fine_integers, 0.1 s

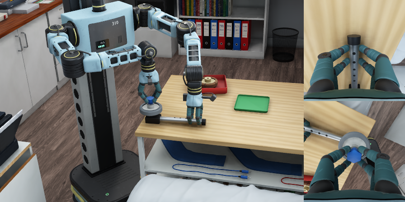R 441 -4 901, 0 0 -100, -51 -86 0, 16, tips 19 -16 131, 19 16 131, -19 16 131, -19 -16 131. L 589 123 808, 0 0 -100, 64 -77 0, 18, tips 19 16 131, 19 -18 131, -19 -18 131, -19 17 131. Base. Camera 1891 -964 1769, -74 49 -45, 58 81 -6
44077,-420,90119,30290,-8242,-19,1579,1909,-1567,13133,1857,1632,13092,-1857,1550,13076,-1857,-1565,13080,58930,12253,80774,29521,10728,15,1841,1914,1645,13085,1857,-1816,13071,-1857,-1761,13094,-1857,1685,13063,0,0,0

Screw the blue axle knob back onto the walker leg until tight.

44007,-484,89963,29258,-11361,-37,0,1809,-367,12533,1857,-268,12192,-1857,-250,12176,-1857,235,12180,58935,12265,80814,29522,10738,16,359,1922,343,12588,1757,382,12164,-1957,693,11944,-1957,-523,12060,1,-6,-1
